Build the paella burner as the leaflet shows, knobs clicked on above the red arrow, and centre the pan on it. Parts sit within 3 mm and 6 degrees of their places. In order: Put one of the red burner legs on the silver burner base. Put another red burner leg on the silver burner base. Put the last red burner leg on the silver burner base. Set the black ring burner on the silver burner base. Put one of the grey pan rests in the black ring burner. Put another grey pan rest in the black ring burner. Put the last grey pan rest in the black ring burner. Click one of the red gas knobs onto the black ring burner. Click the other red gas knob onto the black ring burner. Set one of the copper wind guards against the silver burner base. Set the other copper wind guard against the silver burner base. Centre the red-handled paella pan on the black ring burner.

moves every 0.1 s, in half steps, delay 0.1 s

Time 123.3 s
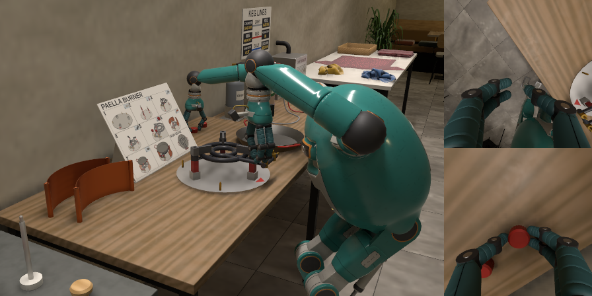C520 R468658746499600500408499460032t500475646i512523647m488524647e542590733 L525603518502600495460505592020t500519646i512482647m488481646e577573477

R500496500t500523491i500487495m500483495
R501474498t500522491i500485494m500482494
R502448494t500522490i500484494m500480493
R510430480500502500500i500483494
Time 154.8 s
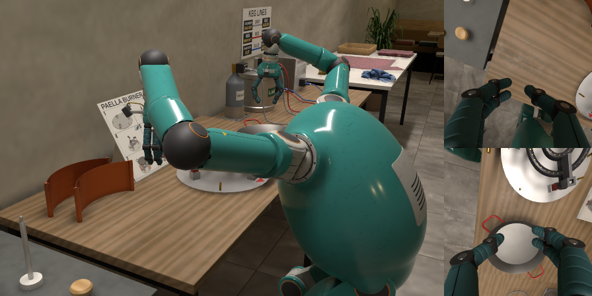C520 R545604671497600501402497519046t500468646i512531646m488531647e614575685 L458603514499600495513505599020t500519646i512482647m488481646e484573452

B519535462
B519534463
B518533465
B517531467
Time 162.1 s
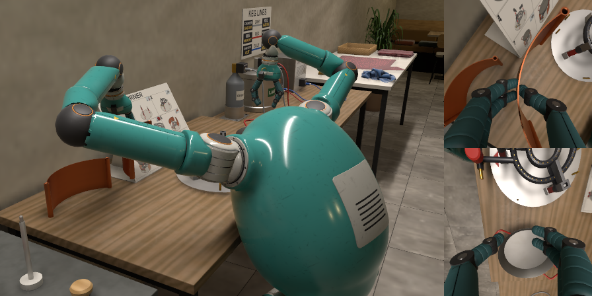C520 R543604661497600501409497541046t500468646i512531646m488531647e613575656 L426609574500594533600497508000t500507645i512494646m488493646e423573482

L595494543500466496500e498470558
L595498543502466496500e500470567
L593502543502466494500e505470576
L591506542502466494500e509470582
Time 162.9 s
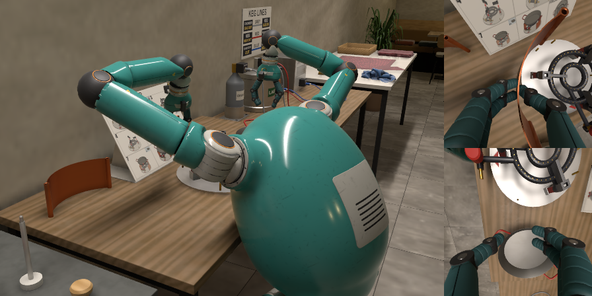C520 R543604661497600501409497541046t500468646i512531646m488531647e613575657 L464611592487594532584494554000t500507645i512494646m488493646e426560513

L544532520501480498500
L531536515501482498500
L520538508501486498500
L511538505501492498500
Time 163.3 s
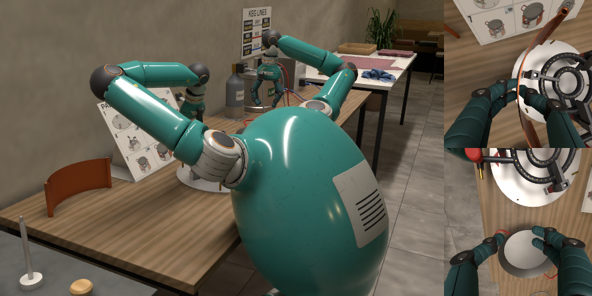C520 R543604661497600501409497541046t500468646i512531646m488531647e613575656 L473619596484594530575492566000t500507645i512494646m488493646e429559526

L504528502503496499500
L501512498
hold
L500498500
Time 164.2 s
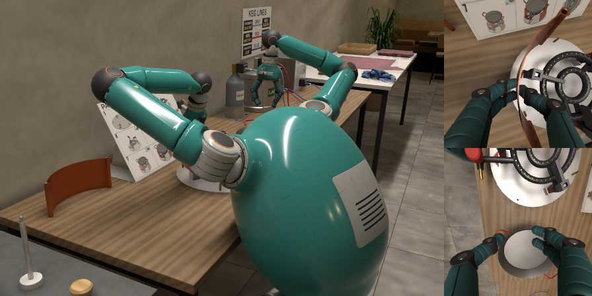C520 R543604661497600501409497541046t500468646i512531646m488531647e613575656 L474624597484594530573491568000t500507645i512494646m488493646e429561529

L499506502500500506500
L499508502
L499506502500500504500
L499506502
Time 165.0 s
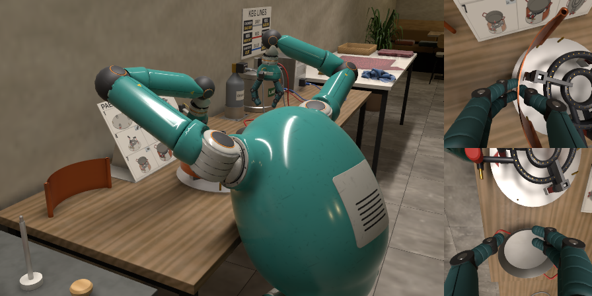C520 R543604661497600501409497541046t500468646i512531646m488531647e613575656 L474628598479593529573496568000t500507645i512494646m488493646e431561533

L500508500
L500508500
L500508500
L501508498
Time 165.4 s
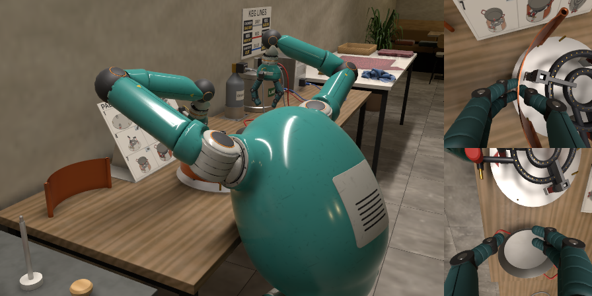C520 R543604661497600501409497541046t500468646i512531646m488531647e613575656 L473630598479593529573495568000t500507645i512494646m488493646e430562533

L501508498
L500508500
L500508500
L500508500
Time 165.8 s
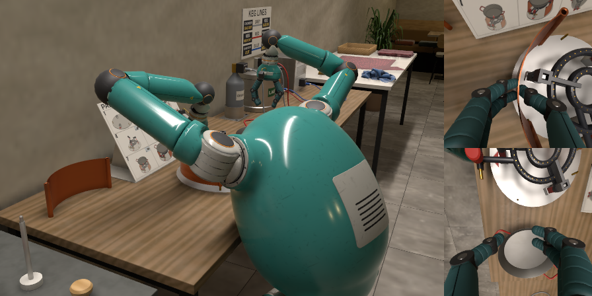C520 R543604661497600501409497541046t500468646i512531646m488531647e613575656 L473632598479593529573495568000t500507645i512494646m488493646e430563534

L500510500
L500510500
L501508498
L500508500
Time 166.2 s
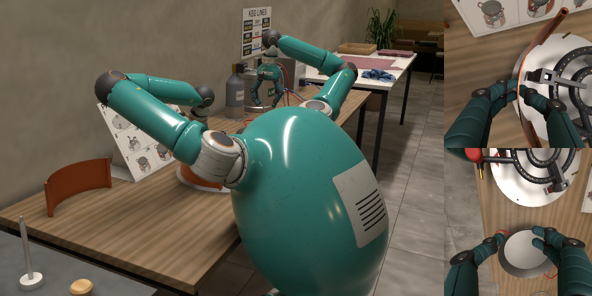C520 R543604661497600501409497541046t500468646i512531646m488531647e613575656 L473635598479593529574495568000t500507645i512494646m488493646e430564535

L500508500
L500506500
hold
hold
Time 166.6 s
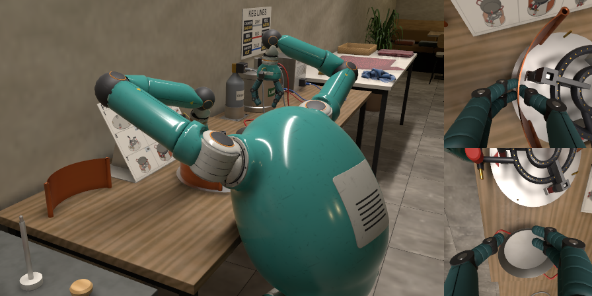C520 R543604661497600501409497541046t500468646i512531646m488531647e613575656 L474636598479593530573495568000t500507645i512494646m488493646e430565535

L500504500497498501500t500484492i500512494m500512494
Lt500499500i500501500m500501500
L498506499500500500500t500502500i500499500m500499500
L498506499t500503500i500498500m500498500
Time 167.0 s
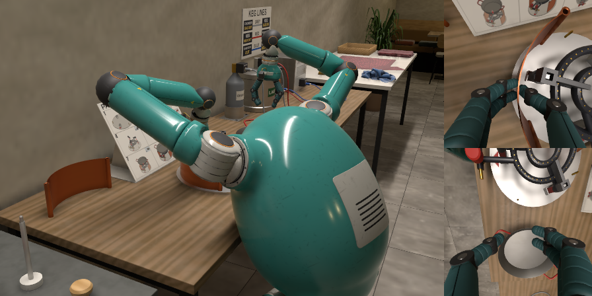C520 R543604661497600501409497541046t500468646i512531646m488531647e613575656 L474636598478593529573496568000t500508646i512493646m488492646e430565536

Lt500503500i500496500m500497500
L500496500t500507499i500491500m500491500
L505476493t500510499i500491500m500491500
L506456485500502500500t500508500
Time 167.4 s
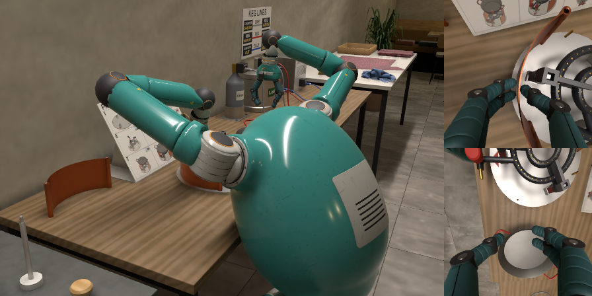C520 R543604661497600501409497541046t500468646i512531646m488531647e613575656 L474635597478593529573496568009t500514645i512488646m488487646e430565535

L497440481497508497500t500504500i500496500e500468459
L481428483492518494500
L455428494488528493500
L430434506487534490500
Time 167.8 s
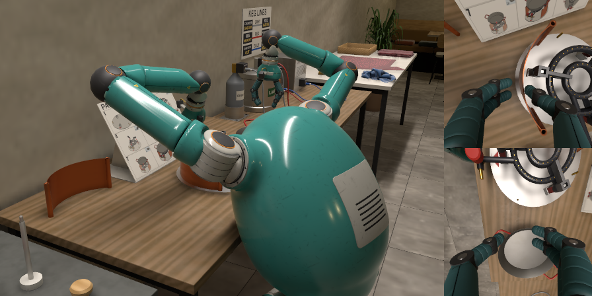C520 R543604661497600501409497541046t500468646i512531646m488531647e613575656 L471622594483595527579497561020t500519645i512482646m488482646e429560527

L412450503485538489500
L404466491482540492500
L399476482481540494500
L397484481482540497500e489516478
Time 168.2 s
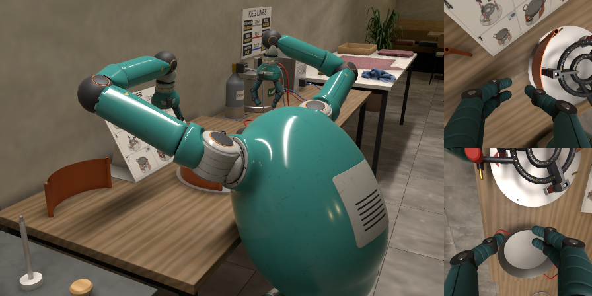C520 R543604661497600501409497541046t500468646i512531646m488531647e613575656 L452612593497599517593497537020t500519645i512482646m488482646e424564517

L397492481481540499500e493512491
L400494480481540499500e495512502
L400498480480540501500e497512514
L398502480481540503500e499510519
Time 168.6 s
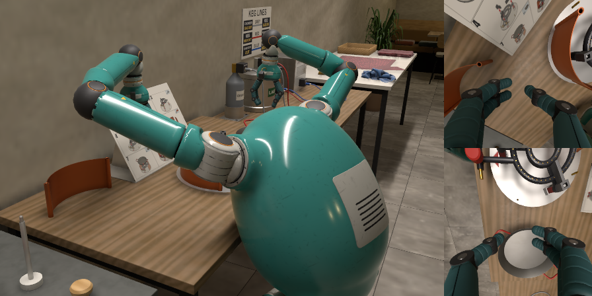C520 R543604661497600501409497541046t500468646i512531646m488531647e613575656 L429610588503600502600497508020t500519645i512482646m488482646e422567514

L400502480481540505500e502506522
L400502480480540507500e508492527
L402506481482540508500e513482527
L402512481483540510500e511490526
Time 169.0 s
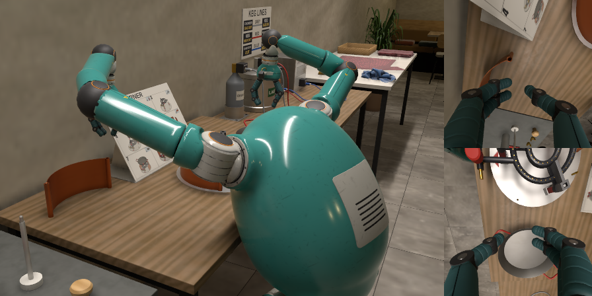C520 R543604661497600501409497541046t500468646i512531646m488531647e613575656 L407610583499599487598498478020t500519645i512482646m488482646e423568519

L404522480482542512500e504504528
L410530482482540512500
L427544487485536511500
L450556490488530512500
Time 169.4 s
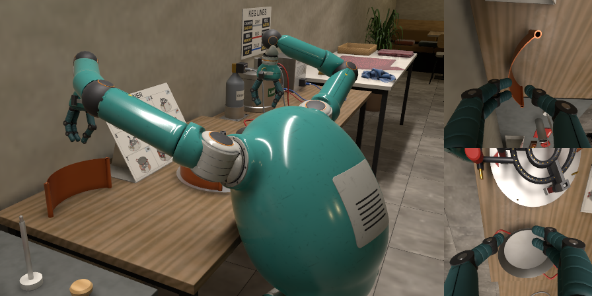C520 R543604661497600501409497541046t500468646i512531646m488531647e613575656 L387616578488596476587498451020t500519645i512482646m488482646e424569525

L474554496492522510500
L490546498496512505500
L497528501
hold
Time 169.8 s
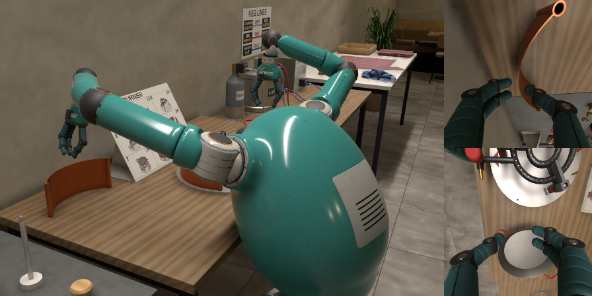C520 R543604661497600501409497541046t500468646i512531646m488531647e613575656 L381627577480594473579499439020t500519645i512482646m488482646e422573525

hold
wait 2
L500520500
L501538498
L501542498
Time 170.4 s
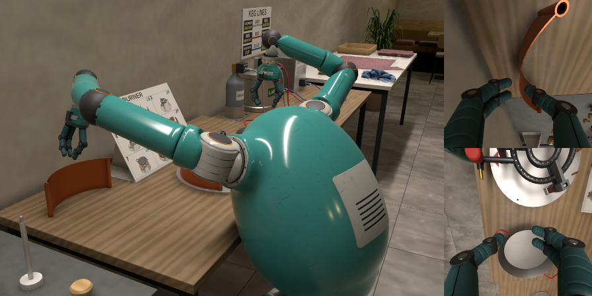C520 R543604661497600501409497541046t500468646i512531646m488531647e613575656 L381628577479594473579500439020t500519645i512482646m488482646e422574524

L500534500
L500528500
L502520501500502500500
L500510500
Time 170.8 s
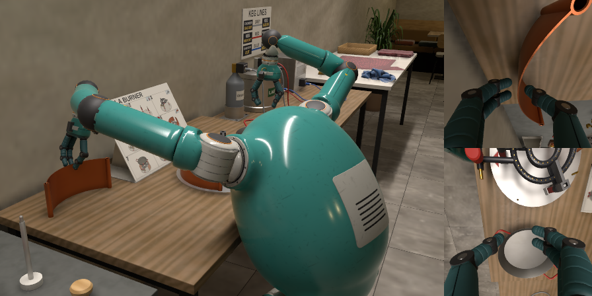C520 R543604661497600501409497541046t500468646i512531646m488531647e613575656 L381636577479594473579500439020t500519645i512482646m488482646e421578524

L500504500
hold
hold
Lt500497500i500504500m500503500
Lt500496500m500504500
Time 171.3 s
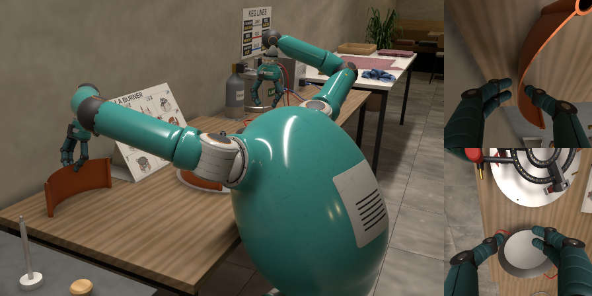C520 R543604661497600501409497541046t500468646i512531646m488531647e613575656 L381638577479594473579500438020t500519645i512482646m488482646e420578524

Li500504500
Lt500496500i500505500m500504500
Lt500496500m500504500
Li500505500
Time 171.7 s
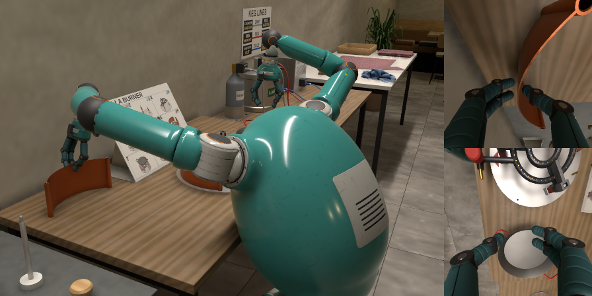C520 R543604661497600501409497541046t500468646i512531646m488531647e613575656 L381638577479594473579500438011t500515645i512487646m488486646e420578524

Lt500496500i500505500m500504500
Lt500496500i500505500m500504500
Li500505500m500504500
Lt500496500i500504500m500504500
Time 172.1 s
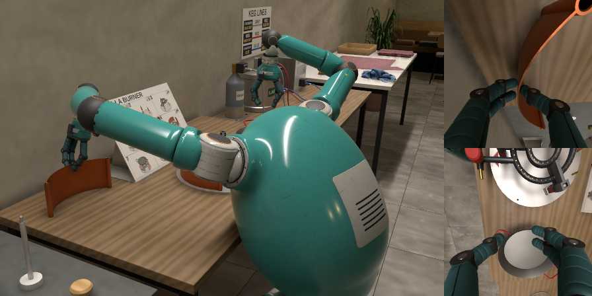C520 R543604661497600501409497541046t500468646i512531646m488531647e613575656 L381638577479594473579500438002t500510645i512492647m488491646e420578524

Lt500501500i500500499m500504500
Lt500499500i500502499m500499500
Lt500488494i500511495m500508496
Lt500477487i500520491m500516491
Lt500470480i500525486m500523487
Lt500472481
Lt500472482
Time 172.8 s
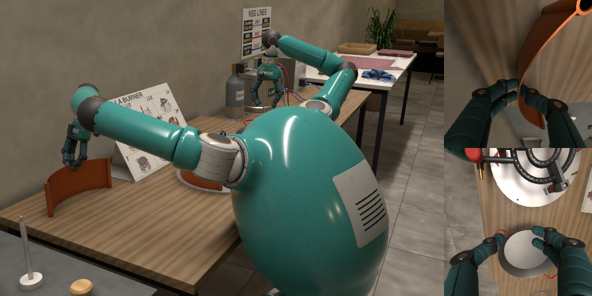C520 R543604661497600501409497541046t500468646i512531646m488531647e613575656 L381638577479594473579500438000t500507644i512494646m488494645e420578524

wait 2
L500472500
L504442500498502499500
L513418501498510499500
L521406502498520499500
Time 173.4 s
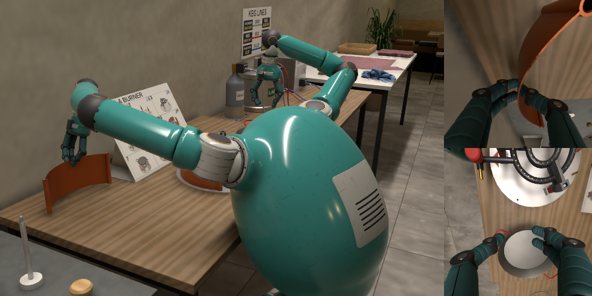C520 R543604661497600501409497541046t500468646i512531646m488531647e613575656 L382632577479594473578500438000t500507644i512494646m488494645e421576524

L525396502498528499500e517448490
L532394502498530499500
L544398503496530498500
L559408505497530497500
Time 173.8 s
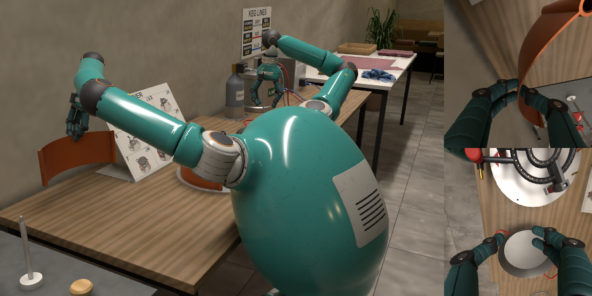C520 R543604661497600501409497541046t500468646i512531646m488531647e613575656 L387610578475594477565499424000t500507644i512494646m488494645e424566521

L575428507497530497500
L590450507496530498500
L592472508496526498500
L579488507498522499500
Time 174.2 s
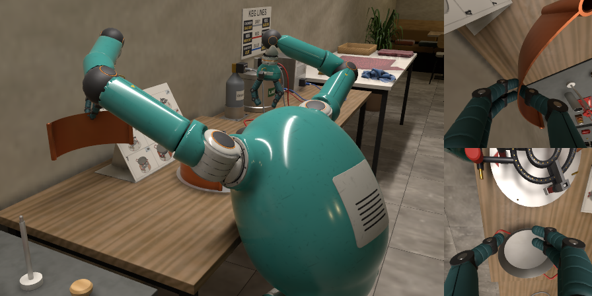C520 R543604661497600501409497541046t500468646i512531646m488531647e613575656 L403594579471594482545497411000t500507644i512494646m488494645e428558518

L548496505498512499500
Le504494500
hold
L499500502
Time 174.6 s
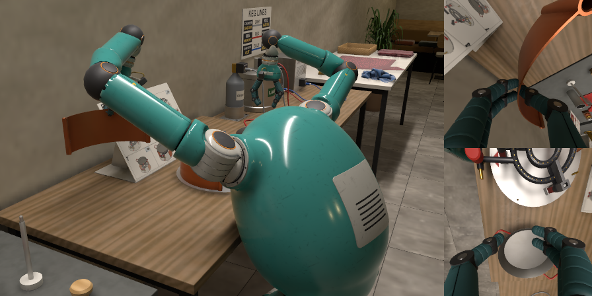C520 R543604661497600501409497541046t500468646i512531646m488531647e613575656 L414592580469594484536496407000t500507644i512494646m488494645e429556518

hold
B496496500
B489489500
B481482500
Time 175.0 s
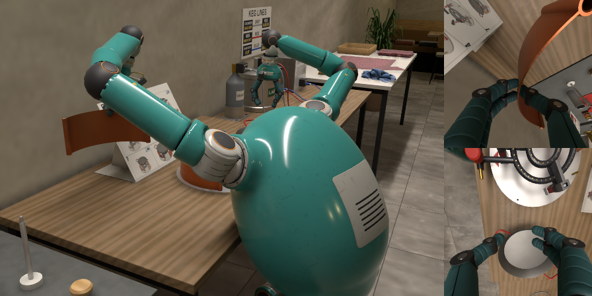C520 R543604661498600501409497541046t500468646i512531646m488531647e614575656 L414593580470594484536495407000t500507644i512494646m488494645e430556518

B474476499
B469471499
B467468500
B467468500
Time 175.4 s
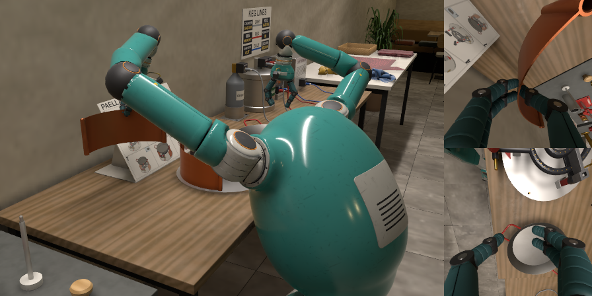C520 R559604661497600501409497541046t500468646i512531646m488531647e629575657 L429592581470594484536496407000t500507644i512494646m488494645e444556518

B469470499
B471472499
B476477500
B483484500
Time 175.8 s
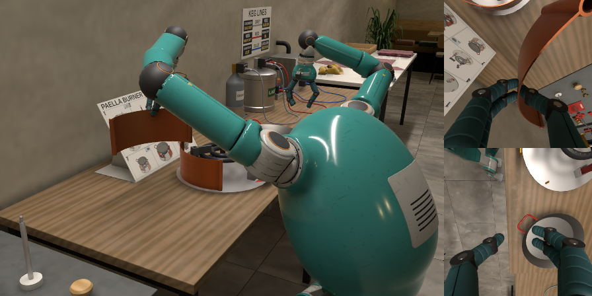C520 R579604662497600501409497541046t500468646i512531646m488531647e649575657 L449592582470594484536496407000t500507644i512494646m488494645e464556519

B491491500
hold
B501497500
B502492500
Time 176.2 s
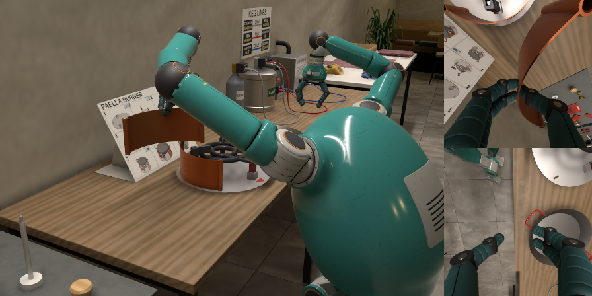C520 R586604662497600501409497541046t500468646i512531646m488531647e656575657 L456592582470594484536496407000t500507644i512494646m488494645e471556519

B501486500
B501481500
B501477499
B501474499
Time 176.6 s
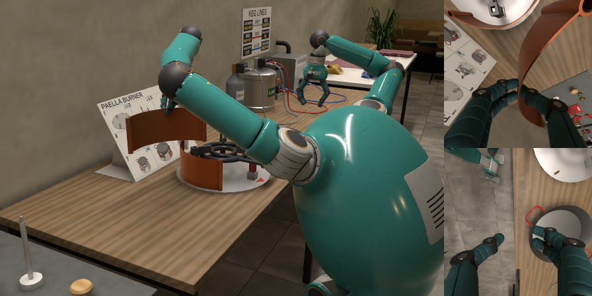C520 R588604666497600501409497541046t500468646i512531646m488531647e659575662 L459593586470594484536496407000t500507644i512494646m488494645e474556524

B502471500
B502468500
B502466500
B502464500
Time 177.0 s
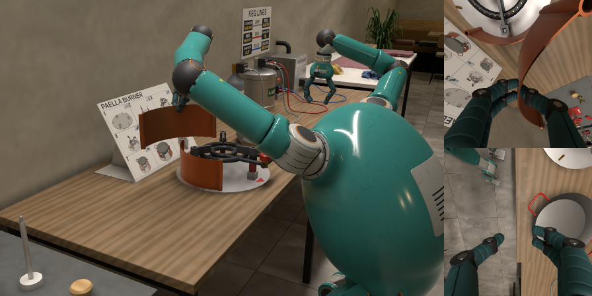C520 R596604676497600501409497542046t500468646i512531646m488531647e667575672 L467593596470594484536496407000t500507644i512494646m488494645e482556534

B503464500
B503464499
B502464499
B502466500
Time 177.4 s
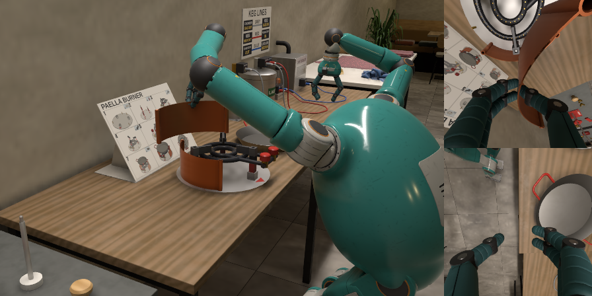C520 R607604689497600501409497542046t500468646i512531646m488531647e677575684 L477592609470594484536496407000t500507644i512494646m488494645e492556547

B502468500
B502470500
B502472499
B502475499
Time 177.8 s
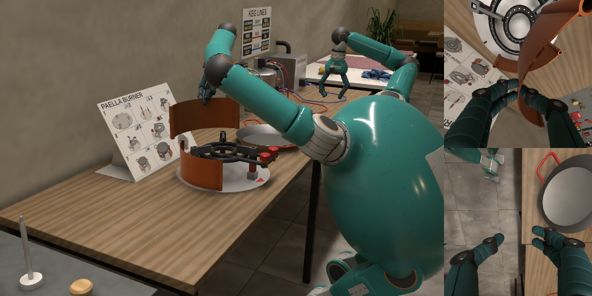C520 R616604700497600501409497542046t500468646i512531646m488531647e686575696 L486592620470594484536496407000t500507644i512494646m488494645e501556558

B502479500
B501484500
B501489500
B500494500
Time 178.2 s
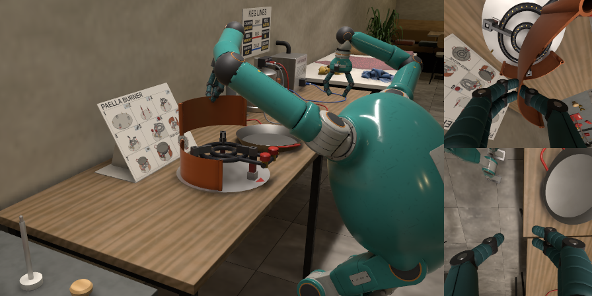C520 R622604708497600501409497542046t500468646i512531646m488531647e692575703 L492592629470594484536495407000t500507644i512494646m488494645e507556566

B502497500
B511496500
B525492500
B538486500
